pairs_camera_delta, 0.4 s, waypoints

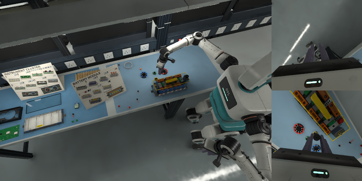R 233 -173 1334, 4 48 88, -56 74 -38, 30. L 425 368 857, 3 48 88, -89 -38 24, 22. Base. Camera 2004, -3 -48 -87

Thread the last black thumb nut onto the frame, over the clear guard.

R: position x=-40 y=+69 z=-56 rotation rx=-0.5 ry=-8.0 rz=-13.8 grip=-11 | L: position x=-1 y=+0 z=+1 rotation rx=+0.0 ry=-0.4 rz=-0.3 | base forward=+0 left=+0 turn_left=+0.0
